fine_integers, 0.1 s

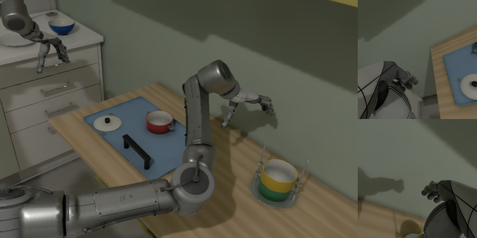R 781 -518 222, 12 -12 -99, 73 -66 17, 104, tips 6 -31 122, 25 132 122, 7 133 122, -11 133 118. L 666 196 271, 0 0 -100, -100 0 0, 104, tips 9 10 133, 25 -112 135, 6 -113 135, -11 -113 131. Base. Camera -154 -698 830, 75 34 -56, 45 -89 7
78055,-51761,22163,27282,12089,938,10370,634,-3096,12234,2508,13220,12185,660,13266,12191,-1123,13292,11834,66617,19573,27070,22217,-22209,-55,10370,877,990,13310,2491,-11246,13485,649,-11256,13531,-1137,-11321,13130,0,0,0

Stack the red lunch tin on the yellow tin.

79210,-46250,21185,27169,12926,792,10364,649,-3089,12241,2504,13176,12186,662,13263,12197,-1115,13321,11826,66630,19570,27114,22207,-22207,-58,10370,877,990,13310,2492,-11246,13485,650,-11256,13531,-1138,-11320,13130,2,6,1
